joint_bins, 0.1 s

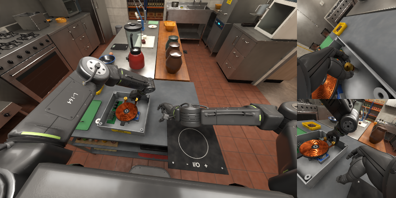R joints 77 46 -103 134 26 -57 106, 403 -25 153, -6 43 -90, 99 16 1, 40, tips 12 3 105, 13 75 105, 5 36 62, -8 34 56, -17 33 50. L joints 92 7 -132 70 84 -81 147, 563 140 62, 0 0 -100, -18 -98 0, 24, tips 13 -21 104, 20 -57 105, 5 -58 105, -8 -34 56, -18 -33 50. Torso joints 824. Base. Head 6 51. Camera 130 7 628, 62 6 -78, 10 -99 0

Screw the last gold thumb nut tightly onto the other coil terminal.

128 128 128 128 128 128 128 126 128 128 128 128 128 128 128 128 128 128 128 128 128 128 128 128 128 128 128 128 128 128 25 129 123 126 128 131 127 128 130 127 128 128 126 128 128 127 128 128 128 128 128 128
